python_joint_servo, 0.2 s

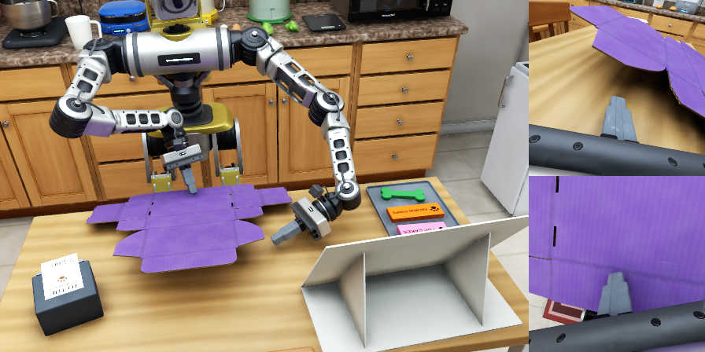R joints 85 12 -123 133 -152 81 -66, 302 -1 0, 52 21 -83, 38 -93 0, 0. L joints 59 39 -74 45 -26 64 -108, 587 203 33, 27 -91 -33, -96 -25 -8, 0. Torso joints 387. Base. Camera 1460 75 840, -81 10 -57, 13 99 -3
right.servo_j([1.482, 0.204, -2.154, 2.313, -2.646, 1.415, -1.145])
right.gripper.move(0.000)
left.servo_j([1.035, 0.689, -1.298, 0.794, -0.459, 1.120, -1.880])
left.gripper.move(0.000)
torso.move(0.387)
base.move(0.000, 0.000, 0.000)

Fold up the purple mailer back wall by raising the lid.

right.servo_j([1.482, 0.205, -2.154, 2.312, -2.645, 1.414, -1.146])
left.servo_j([0.988, 0.624, -1.231, 0.679, -0.370, 1.157, -1.895])
